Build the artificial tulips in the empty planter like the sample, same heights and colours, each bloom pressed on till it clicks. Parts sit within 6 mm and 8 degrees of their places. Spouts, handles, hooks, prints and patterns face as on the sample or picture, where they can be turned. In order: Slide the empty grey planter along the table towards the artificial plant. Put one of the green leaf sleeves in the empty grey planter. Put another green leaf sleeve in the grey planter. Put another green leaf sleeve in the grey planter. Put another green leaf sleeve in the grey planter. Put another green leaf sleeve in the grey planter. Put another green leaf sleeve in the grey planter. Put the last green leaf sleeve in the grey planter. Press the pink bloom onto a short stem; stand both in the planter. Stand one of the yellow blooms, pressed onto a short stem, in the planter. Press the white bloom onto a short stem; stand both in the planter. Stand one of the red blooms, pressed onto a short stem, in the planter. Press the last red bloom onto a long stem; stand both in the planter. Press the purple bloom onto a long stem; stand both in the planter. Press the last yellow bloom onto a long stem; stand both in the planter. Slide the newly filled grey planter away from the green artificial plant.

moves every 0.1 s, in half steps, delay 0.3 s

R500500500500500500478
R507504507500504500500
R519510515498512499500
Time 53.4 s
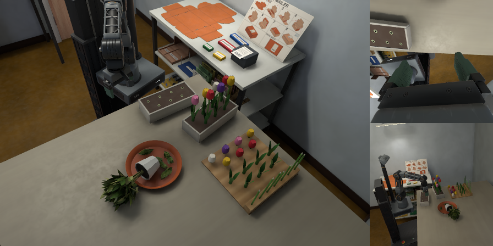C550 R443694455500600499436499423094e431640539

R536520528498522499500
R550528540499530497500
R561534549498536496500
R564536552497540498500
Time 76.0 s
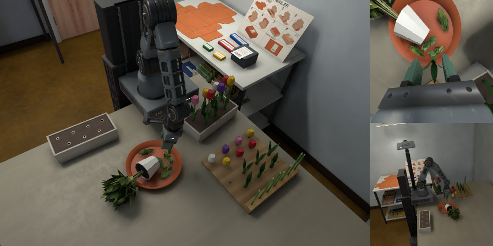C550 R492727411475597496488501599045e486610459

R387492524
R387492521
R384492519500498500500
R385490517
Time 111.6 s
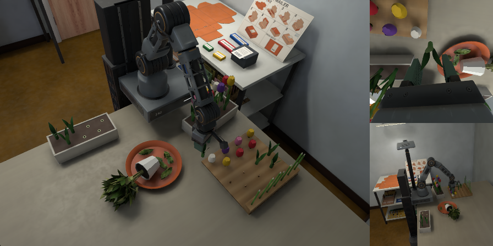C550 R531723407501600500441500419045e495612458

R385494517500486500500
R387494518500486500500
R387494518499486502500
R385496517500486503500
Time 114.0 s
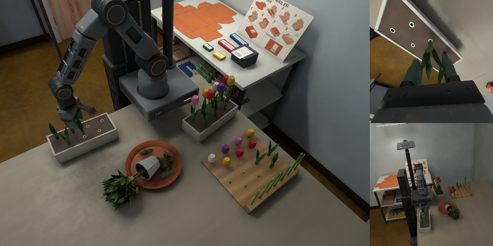C550 R396722430501600500493500400045e444613466

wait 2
R500514503497500500500
R500528503
R500532503
R502524501500500500509
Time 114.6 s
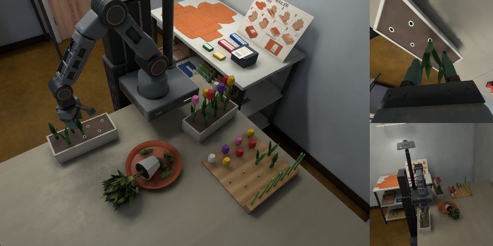C550 R396722430500600500493500400045e443613466

R502512501
hold
hold
hold
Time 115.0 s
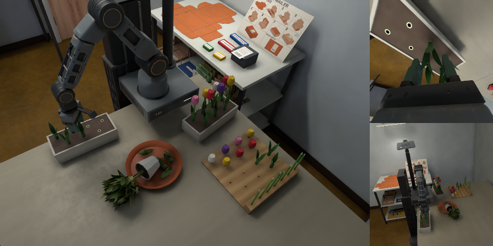C550 R396728431500600499493499400045e441615464

hold
hold
hold
R500482500
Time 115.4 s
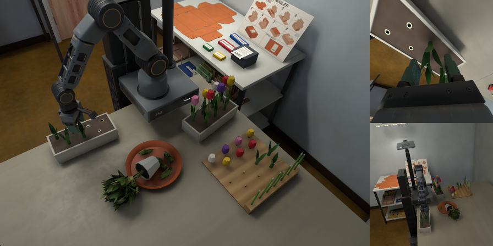C550 R396728431500600499493499400054e441615464

R501464498500500500503
R511460499
R525470498500498500500
R555484494
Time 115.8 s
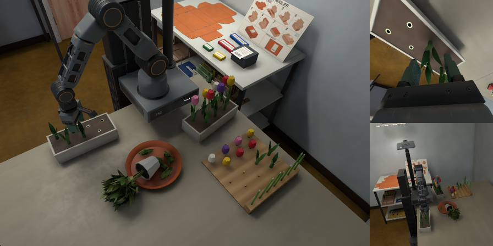C550 R396726431500600499493499400054e441614465

R582492491500498500500
R604498489500498500500
R611500490500496500500
R615504488
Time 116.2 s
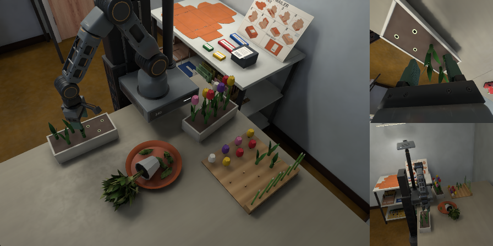C550 R401721430500600499494499400057e448610468

R615506488501496498500
R617506487
R617506487501496498500
R618508488
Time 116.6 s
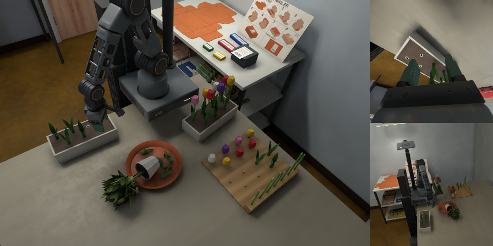C550 R427721428499600499496499400057e459606471

R617508490498498499500
R615508488498498499500
R617508487500496497500
R617510487501496498500
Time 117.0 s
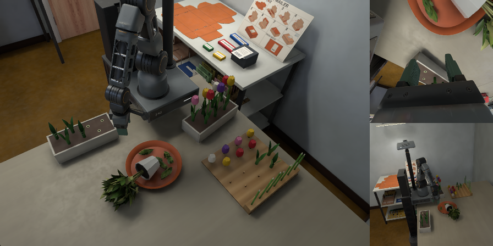C550 R451722425499600500499500400057e468605473

R617510487
R617510487498498499500
R617510487500496497500
R615510486
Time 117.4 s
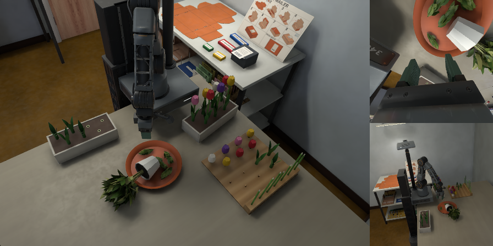C550 R475724422499600500501500400057e474605472

R617510487501496498500
R617510487
R617510487498496499500
R617510487
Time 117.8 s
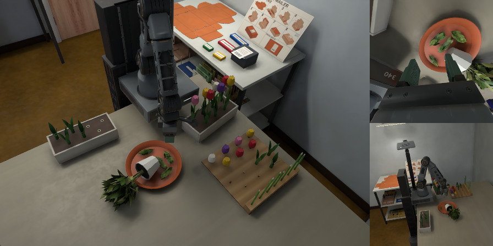C550 R499726420500600500503500400057e481606467

R618510485501496498500
R618512485
R618512485501496498500
R617510487
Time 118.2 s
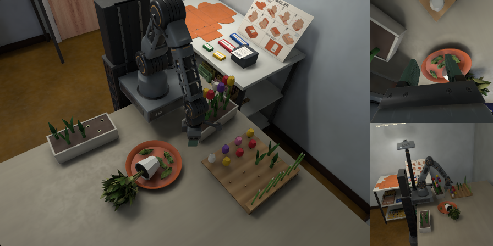C550 R524728417499600499506499400057e493610461

R618510485500498497500
R618512485500496497500
R617512487500496500500
R617512487
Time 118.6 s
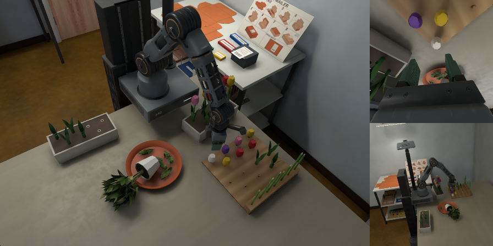C550 R545730415499600500508500400057e506617456

R617512487500498500500
R614512487500496497500
R608512488500496497500
R587510491
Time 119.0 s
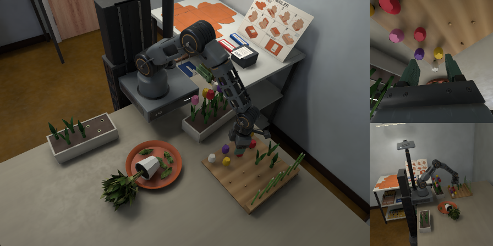C550 R572732412499600500510500401057e519628453

R562508492500498500500
R531502495
R511502496
hold
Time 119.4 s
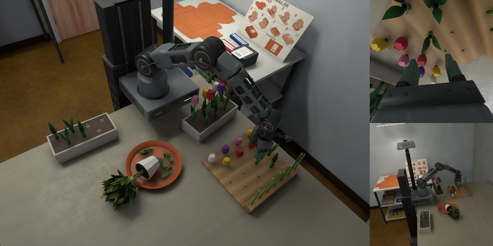C550 R592734410500600500512500401057e530642451

hold
hold
hold
hold
R500516500
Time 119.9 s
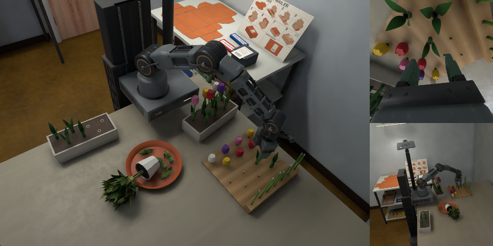C550 R595735409500600500513500401057e533646451

R503532500500498500500
R503542500
R502536501
R499522502
hold
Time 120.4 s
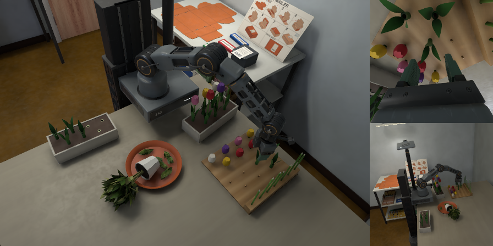C550 R595739409500600500514500401057e533647450

hold
R500500500500500500486
hold
hold
hold
